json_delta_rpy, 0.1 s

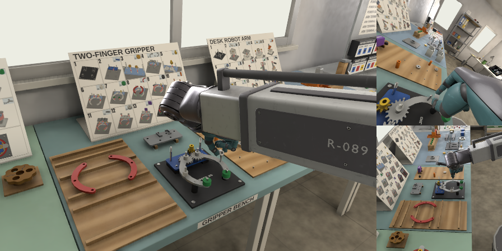R 596 -16 83, 10 -16 -98, -17 -97 15, 0, tips 15 36 122, 16 60 122, 6 33 78, -9 30 71, -18 31 63. Base. Camera 83 401 510, 75 -45 -48, -49 -87 5

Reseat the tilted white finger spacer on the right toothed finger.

{"arm": {"rotation": {"roll": 0.7, "pitch": 3.9, "yaw": 4.1}}}
